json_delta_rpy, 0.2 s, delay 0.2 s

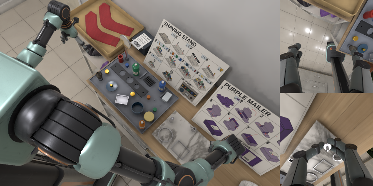R 323 -646 65, 0 0 -100, -90 -44 0, 8, tips 0 -13 144, 12 9 146, -12 14 147. L 491 230 189, 0 0 -100, 0 -100 0, 126, tips 0 75 145, 12 -74 147, -12 -74 147. Base. Camera 62 -400 1032, 36 20 -91, 47 -88 0

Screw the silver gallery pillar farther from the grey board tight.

{"right": {"grip": 0.16, "thumb": {"thumb_x": 0.0, "thumb_y": -4.5, "thumb_z": 0.3}, "index": {"index_x": 0.0, "index_y": 6.0, "index_z": 0.3}, "middle": {"middle_x": 0.0, "middle_y": 4.7, "middle_z": 0.2}}}
